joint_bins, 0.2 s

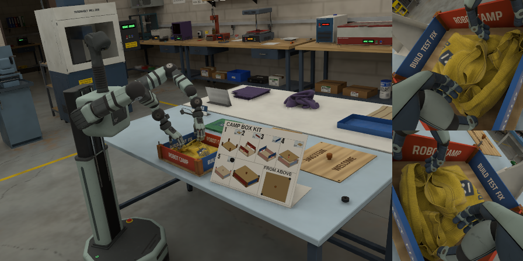R joints 115 -12 66 105 64 9 37, 398 96 878, -17 16 -97, 98 -12 -19, 44, tips 13 11 105, 18 68 105, 3 67 105, -11 68 102. L joints 122 48 37 104 32 -19 -79, 471 229 874, -24 6 -97, -63 75 20, 44, tips 12 -11 104, 18 -68 105, 3 -68 106, -10 -68 102. Torso joints 706. Base. Camera 1219 -1536 1613, -37 87 -34, 93 35 -10

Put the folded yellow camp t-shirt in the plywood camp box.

134 131 132 130 130 123 127 141 128 128 128 128 128 128 128 128 128 128 128 128 134 128 129 129 131 124 130 140 128 128 128 128 128 128 128 128 128 128 128 128 128 128 128 128
